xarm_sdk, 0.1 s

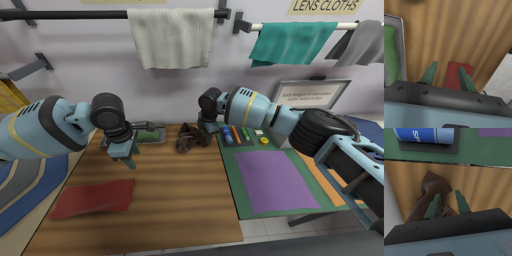R 592 -111 844, 0 -1 -100, -96 -28 1, 35. L 460 175 911, -1 1 -100, -100 1 1, 50. Base. Head -5 45. Camera 195 -7 1314, 70 -6 -71, -9 -100 0
right.set_servo_cartesian([592.2, -111.2, 844.3, 179.6, -0.4, -74.0])
right.set_gripper_position(273)
left.set_servo_cartesian([460.0, 174.7, 911.0, 179.4, 0.4, -90.4])
left.set_gripper_position(389)
base.move(0.0, 0.0, 0.0)
head.move(-4.9, 45.1)

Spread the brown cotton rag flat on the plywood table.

right.set_servo_cartesian([593.1, -109.9, 843.3, 179.6, -0.4, -75.6])
left.set_servo_cartesian([460.0, 174.9, 911.0, 179.3, 0.4, -90.6])
